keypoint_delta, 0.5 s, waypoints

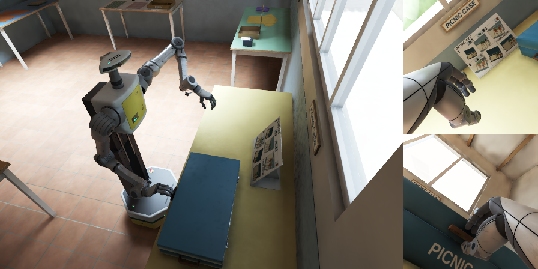R -247 1236 725, 92 31 -24, 30 -95 -8, 26, tips 15 29 134, 25 72 135, 7 72 136, -11 72 131. L -3 1067 1325, 16 99 -5, -93 16 33, 40, tips 14 -23 134, 25 -79 135, 6 -79 135, -12 -79 131. Base. Camera 1326, -3 71 70, 100 5 0

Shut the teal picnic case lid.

R440480510499504500501496500t500500500i500500500m500501500r500500500 L498499500506500497498501500t500500500 B500500500
